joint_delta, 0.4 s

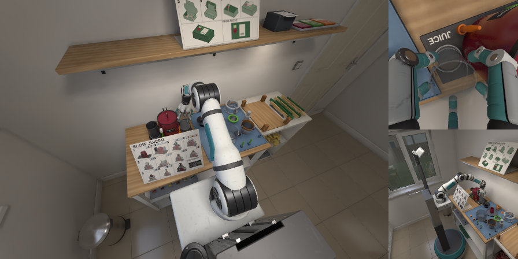R joints 4 59 67 10 54 -28, 735 -11 132, 1 15 -99, 95 30 5, 91, tips 0 -53 146, 51 -17 146, 31 43 146, -32 43 147, -52 -17 146. Torso joints 833. Base. Head -20 52. Camera 15 161 912, 58 -21 -79, -34 -94 0

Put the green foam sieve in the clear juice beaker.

R500472507497521505501t500500500i500500500m501501500r499501500l500500500
